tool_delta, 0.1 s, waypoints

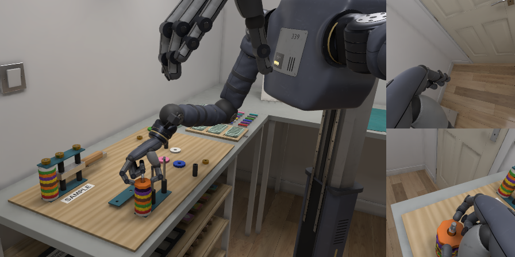R -120 472 801, 14 88 -45, -96 0 -30, 26, tips 17 19 107, 16 75 107, 6 45 63, -10 42 56, -22 42 51. L 33 61 379, 0 100 0, 96 0 29, 96, tips 15 12 123, 21 -106 124, 4 -106 125, -13 -107 122, -28 -104 102. Camera 1423, 1 35 94, 100 -4 0

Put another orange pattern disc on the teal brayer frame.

R496500508499500501486t500507498i502493498m500500500r500500500l500500500 L500500500500500500500
